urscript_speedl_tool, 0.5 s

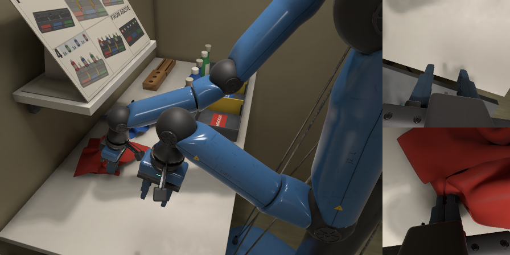R -244 687 648, -27 96 6, 25 0 97, 4. L -70 537 422, -23 97 6, 94 24 -24, 40. Base. Camera 704, 2 62 79, 100 -3 0

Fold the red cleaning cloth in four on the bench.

speedl(in_tool([-0.077, 0.003, -0.042, 0.03, -0.03, -0.14]), a=5) # right
rq_move(240) # right
speedl(in_tool([0.000, 0.000, 0.000, 0.00, 0.00, 0.00]), a=5) # left
rq_move(147) # left
set_base([0.000, 0.000, 0.000])
